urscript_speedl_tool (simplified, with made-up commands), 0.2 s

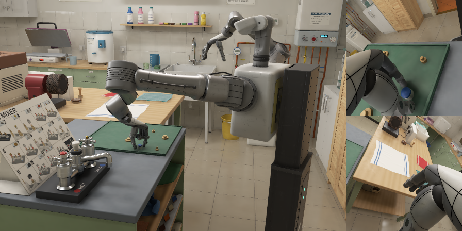R 232 227 1920, 0 100 0, -86 0 52, 104, tips 9 -10 133, 25 112 135, 7 113 135, -11 113 131. L -146 580 1465, 0 100 0, -78 0 -63, 17, tips 15 -27 134, 16 -74 136, 7 -47 80, -11 -43 72. Base. Camera 1464, 0 28 96, 100 -2 0

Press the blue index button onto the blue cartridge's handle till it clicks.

right: speedl(in_tool([0.000, 0.000, 0.000, 0.00, 0.00, 0.00]), a=5)
right: rq_move(0)
right: set_thumb([0.000, 0.000, 0.000])
right: set_index([0.000, 0.000, 0.000])
right: set_middle([0.000, 0.000, 0.000])
right: set_ring([0.000, 0.000, 0.000])
left: speedl(in_tool([0.000, 0.000, 0.000, 0.00, 0.00, 0.00]), a=5)
left: rq_move(221)
left: set_thumb([0.005, -0.017, -0.001])
left: set_index([0.001, 0.023, 0.000])
left: set_middle([0.000, 0.000, 0.000])
left: set_ring([0.000, 0.000, 0.000])
set_base([0.000, 0.000, 0.00])
